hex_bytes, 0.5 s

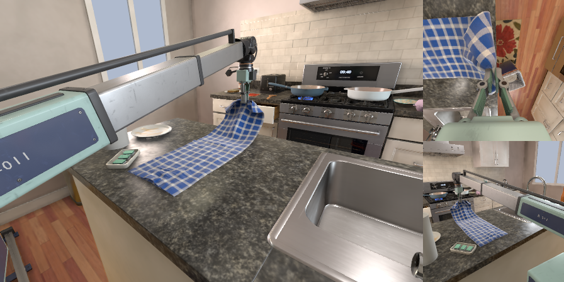R 150 165 920, 0 100 0, 63 -1 77, 5. Base. Camera 1232, -1 37 93, 100 3 0

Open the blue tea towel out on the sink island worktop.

7F69A0C9D7F58137E4FFF800800800
